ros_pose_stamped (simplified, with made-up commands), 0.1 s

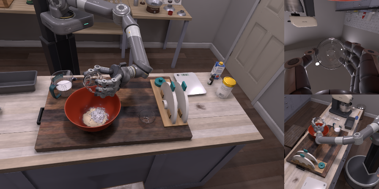R 707 -239 297, -13 -98 16, 99 -14 -1, 82, tips 0 -54 176, 30 46 178, 0 50 178, -30 38 177. Base. Camera 1213 -575 852, -41 56 -72, 72 68 12
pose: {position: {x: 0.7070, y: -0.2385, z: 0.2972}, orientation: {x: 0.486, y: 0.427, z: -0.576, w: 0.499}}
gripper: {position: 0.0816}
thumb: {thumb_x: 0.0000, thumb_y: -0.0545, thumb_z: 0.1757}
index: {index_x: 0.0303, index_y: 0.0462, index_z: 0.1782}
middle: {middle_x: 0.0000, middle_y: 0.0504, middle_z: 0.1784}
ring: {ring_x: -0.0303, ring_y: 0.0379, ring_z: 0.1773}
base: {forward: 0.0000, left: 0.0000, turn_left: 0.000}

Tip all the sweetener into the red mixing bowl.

pose: {position: {x: 0.7046, y: -0.2499, z: 0.2899}, orientation: {x: 0.546, y: 0.479, z: -0.519, w: 0.451}}
gripper: {position: 0.0670}
thumb: {thumb_x: 0.0000, thumb_y: -0.0343, thumb_z: 0.1737}
index: {index_x: 0.0303, index_y: 0.0321, index_z: 0.1767}
middle: {middle_x: 0.0000, middle_y: 0.0331, middle_z: 0.1761}
ring: {ring_x: -0.0303, ring_y: 0.0331, ring_z: 0.1764}
